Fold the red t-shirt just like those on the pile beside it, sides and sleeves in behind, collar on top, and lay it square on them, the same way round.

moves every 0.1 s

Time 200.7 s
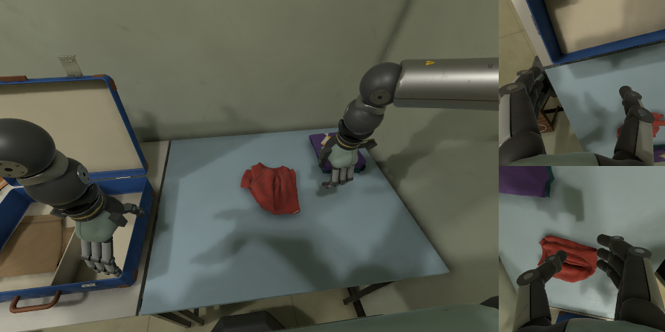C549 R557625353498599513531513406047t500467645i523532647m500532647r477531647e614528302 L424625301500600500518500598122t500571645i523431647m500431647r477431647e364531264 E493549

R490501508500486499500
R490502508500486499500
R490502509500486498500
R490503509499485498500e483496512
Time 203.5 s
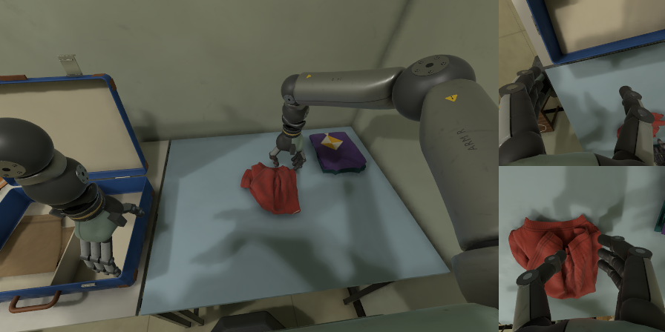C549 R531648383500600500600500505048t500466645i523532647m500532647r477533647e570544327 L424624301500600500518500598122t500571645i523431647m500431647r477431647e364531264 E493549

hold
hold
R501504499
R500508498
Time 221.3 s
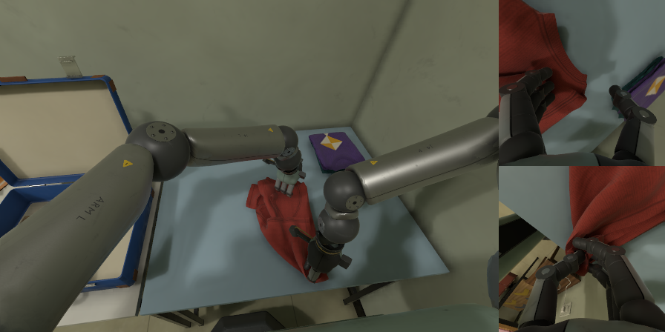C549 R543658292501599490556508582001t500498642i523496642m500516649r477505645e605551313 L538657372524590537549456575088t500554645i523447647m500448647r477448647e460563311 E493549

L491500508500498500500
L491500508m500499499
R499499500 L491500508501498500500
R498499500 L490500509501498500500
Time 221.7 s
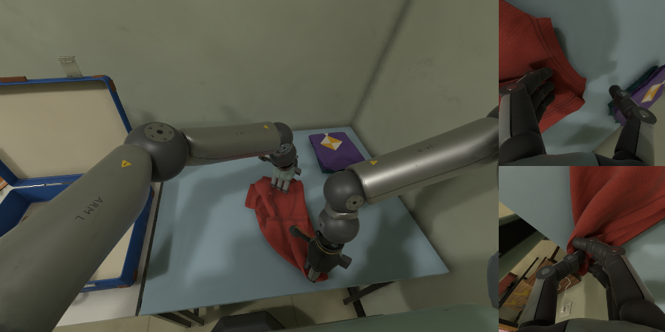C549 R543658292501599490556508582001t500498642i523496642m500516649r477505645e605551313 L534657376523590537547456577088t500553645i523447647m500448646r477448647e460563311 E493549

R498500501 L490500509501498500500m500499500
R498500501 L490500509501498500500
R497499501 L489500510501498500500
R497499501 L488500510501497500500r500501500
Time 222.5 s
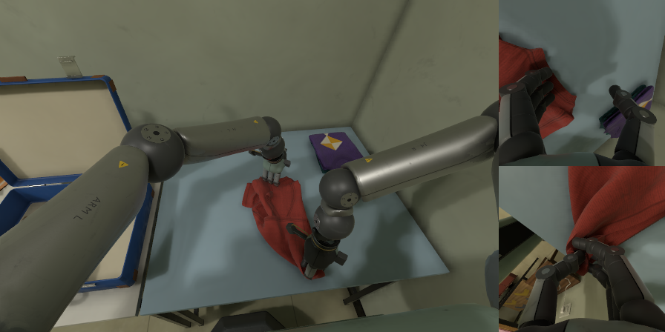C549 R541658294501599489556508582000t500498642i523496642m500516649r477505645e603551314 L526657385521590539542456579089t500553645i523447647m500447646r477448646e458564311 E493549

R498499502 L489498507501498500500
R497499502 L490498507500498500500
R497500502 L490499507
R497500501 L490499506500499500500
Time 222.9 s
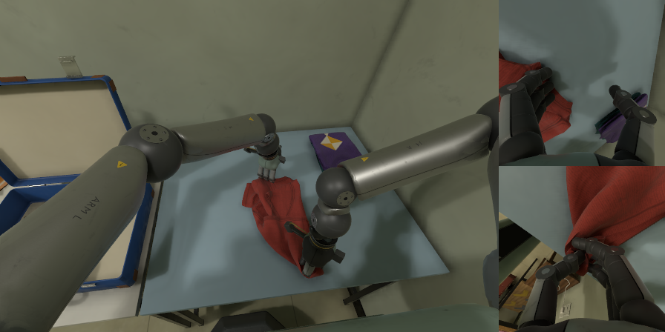C549 R541658296502600490556507582000t500498642i523495642m500516649r477505645e602551315 L521657388520590539540456581088t500553645i523447647m500448647r477448646e457564311 E493549

R497500501 L491499506500498500500
R498500501 L491498506501498500500
R498499501 L492499504
R498499501 L493499503500499500500
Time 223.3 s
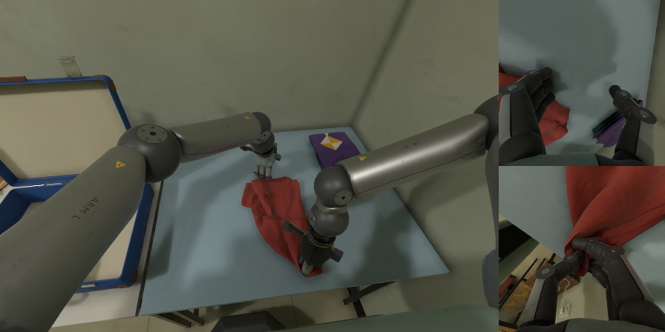C549 R540658296502599490556507582000t500498642i523495642m500516649r477505645e601551316 L518657391519590540538456581088t500553645i523447647m500448647r477448646e456564311 E493549

hold
L498499499
hold
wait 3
R498499499
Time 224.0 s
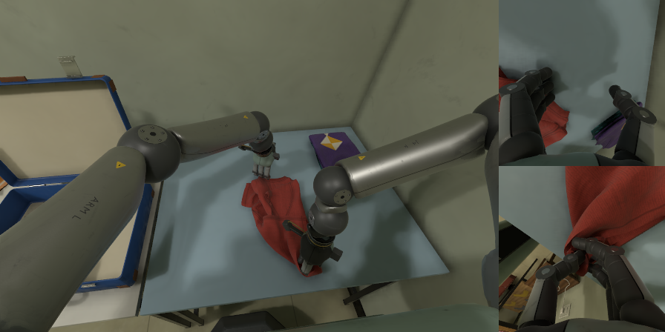C549 R540658297502600490556507582000t500498642i523495642m500516649r477505645e601551316 L517657392518590540537456582088t500553645i523447647m500448647r477448646e456565311 E493549

hold
hold
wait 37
Rt500514491i500501500m500480492 L499493498
Rt500507496i500506502m500485494r500496498 L499488498
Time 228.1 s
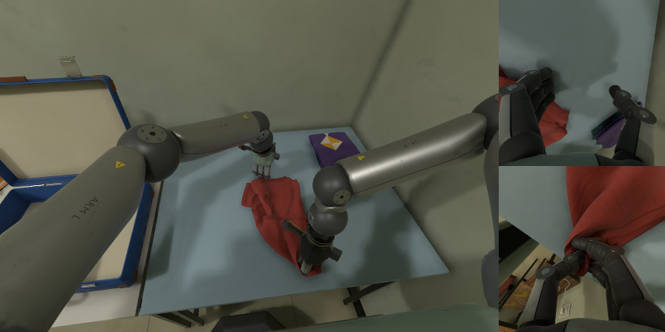C549 R539658297502600490556507582001t500498642i523496642m500516649r477505645e601551316 L517656392518590540537456582088t500553645i523447647m500448647r477448646e456564311 E493549

Rt500493501i500514504m500494497r500505500 L498486497
R499498499t500492503i500512505m500493498r500504501 L498487496
Rt500488503i500513503m500497497r500508501 L497486496
Rt500490503i500506502m500496498r500505501 L497485497
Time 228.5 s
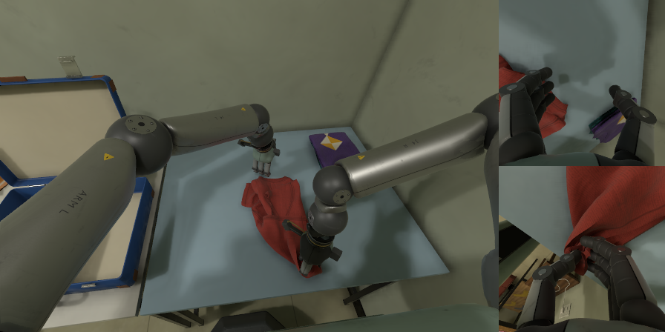C549 R539658297502600490556507582004t500490644i523508646m500512647r477509646e601551316 L516651391518590540537456582088t500553645i523447647m500448647r477448646e453560312 E493549

Rt500488502i500507501m500502499r500506501 L496486496
Rt500496501i500502500m500501500r500501500 L496487495t500499500i500501500r500501501
R499498499t500497500i500505500m500505501r500504500 L495487495499499500500t500498500r500502501
Rt500501500i500502500m500503501r500502500 L495488495498498500500t500494500i500503500m500502500r500504500
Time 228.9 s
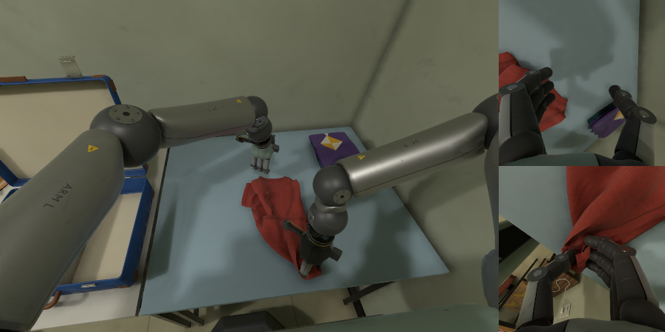C549 R539658297502600490556507582013t500482646i523513647m500513646r477514647e601551316 L515645390518590540537456582087t500553645i523448647m500448647r477448647e449556313 E493549

Rt500497499i500505500m500506500r500505500 L494489494498498501500t500499500i500502500r500501500
R500497499t500500499i500502500m500502500r500501500 L491489494497498501500t500498500m500501500
R500487500t500496500i500504500m500504500r500504500 L489490493497498501500t500493500i500504500m500504500r500503500
R501477500t500499500i500501500m500501500r500501500 L487490492497497501500t500499500i500503500m500502500r500502500
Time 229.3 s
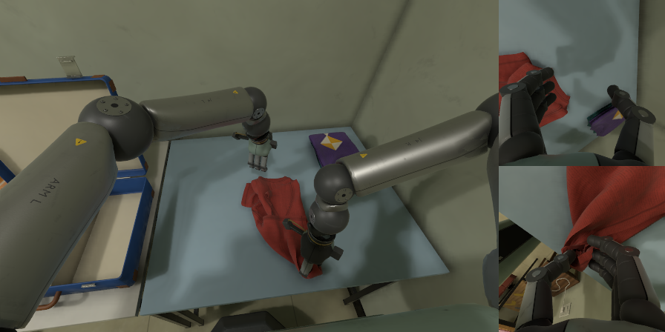C549 R539655297502600490556507582018t500481645i523517647m500517647r477517647e601549315 L511641387515592537535460585082t500550645i523450647m500450647r477450647e447553313 E493549

R501473500t500495500i500505500m500504500r500504500 L486489492497497501500i500501500m500500499r500501500
R502473500500501500500t500493500i500507500m500507500r500507500 L484489491496498502500t500496500i500503500m500502500r500503500
R502478501500505500500t500490500i500510500m500510500r500510500 L483491490496498502500t500500499i500502500r500502500
R503483502501508500500t500490500i500510500m500510500r500510500 L482491490496497501500t500498500r500502500
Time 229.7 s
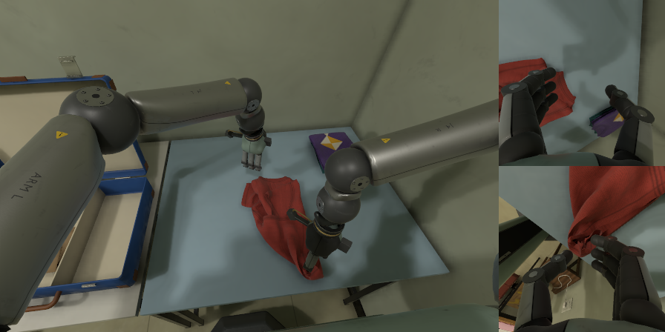C549 R541644297501600490559507580031t500475645i523524647m500524647r477524647e606542312 L505637384512594532532465588077t500547645i523453647m500452647r477453647e442549314 E493549

R504486504502511499500t500492500m500507500 L481492490496497501500t500502500m500501500
R505487504502513499500e509489492 L481493490496497501500t500499500i500503500m500504500r500503500
R506487506502514499500 L481493490497497502500t500497500i500502500m500502500r500502500
R507488507502515499500 L482493490497498502500t500500499i500501500m500501500r500501500
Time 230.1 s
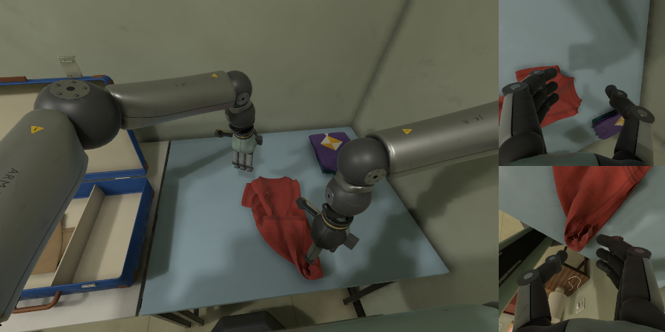C549 R543639300500600493573504568045t500468645i523531647m500530647r477531647e610538308 L497634380509596528529471591074t500547645i523455647m500455647r477455647e436547313 E493549

R508489508503515499500 L483495490496497501500t500498500i500502500m500503500r500502500
R508490509503515499500 L483496491496496501500t500496500i500504500r500503500
R508491510502515500500 L483496491497496501500t500499500i500501500m500501500r500501500
R508492511502516500500 L484496491497495500500t500496500i500503500m500503500r500503500
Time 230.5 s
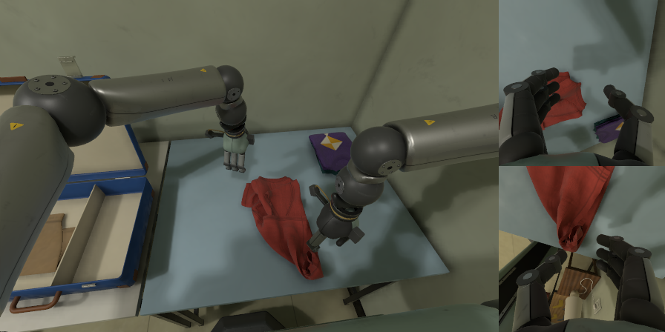C549 R547635305499600497587502549045t500467645i523531647m500531647r477531647e615537303 L490632376506597523524476594070t500544645i523457647m500457647r477457647e431545313 E493549

R508494510503515499500 L484497491497494500500i500501500m500501500r500501500
R508495510503515499500 L484497491497495501500t500491500i500505500m500505500r500505500e492495498
R508495511501516499500 L484497491497495501500t500498500i500502500m500502500r500502500e494491498
R509495511500516499500 L485497490497494500500t500497500i500505500m500505500r500505500e494490498
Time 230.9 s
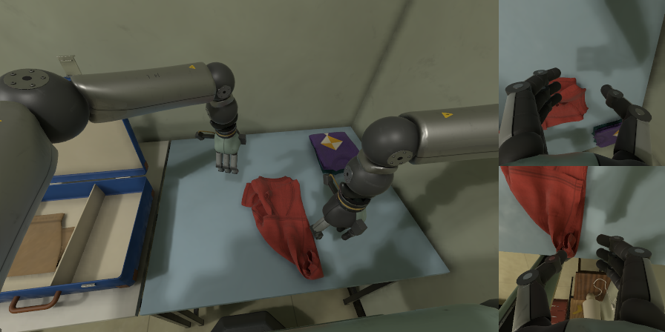C549 R551632310500600500596500527045t500467645i523531647m500531647r477531647e619536299 L483631372504598519516481597062t500539645i523460647m500460647r477460647e426542312 E493549

R508496511501515500500 L485497491498494500500t500497500i500502500m500502500r500502500e492493498
R508497511501514500500 L485498492498495501500t500492499i500504499m500504499r500504499e492497498
R508497512500514499500 L486498492497496501500t500498500i500502500m500502500r500502500e495495498
R507497513500514499500 L486498492497496500500t500498500i500504500m500505500r500504500e496492498
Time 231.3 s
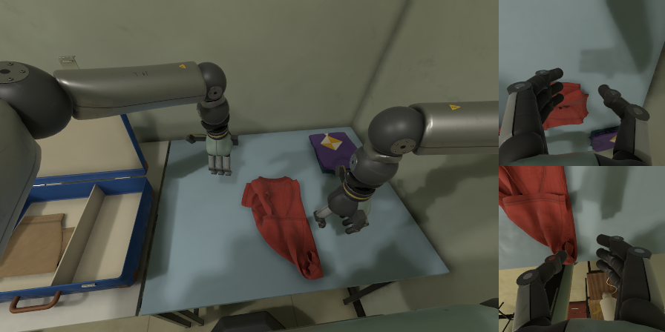C549 R555631315500600500600500505045t500467645i523531647m500531647r477531647e622537297 L477630369502599516509484598054t500535645i523464646m500463646r477463646e422539311 E493549

R507497513500513500500 L487498492498495500500t500497500i500502500m500503500e495493498
R507497511500512500500 L487498492498495500500t500499500i500501500m500501500r500501500
R507498510501512500500 L488499492498496500500m500501500
R506498511501512500500 L489499493498496500500t500497500i500502500m500502500r500502500e496496498
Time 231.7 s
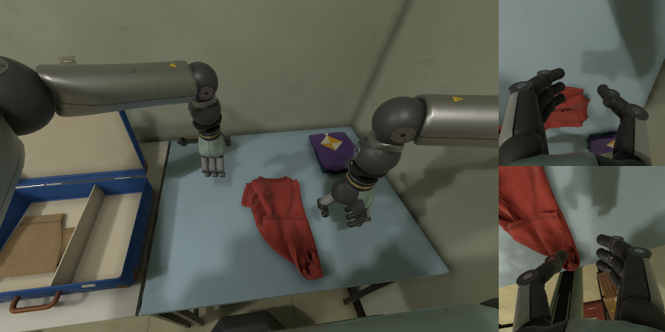C549 R559630321500600500599500485045t500467645i523531647m500531647r477531647e623537295 L472630366501599512502488599051t500534645i523465646m500466647r477465647e419537310 E493549

R506499510500510500500 L489499493498497500500t500499500i500501500m500501500r500502500
R505499509500508499500 L490498494498497500500r500501500
R502499504500505499500 L494499496t500495499i500503499m500503499r500503499
Lt500500501i500501500m500501500r500502500
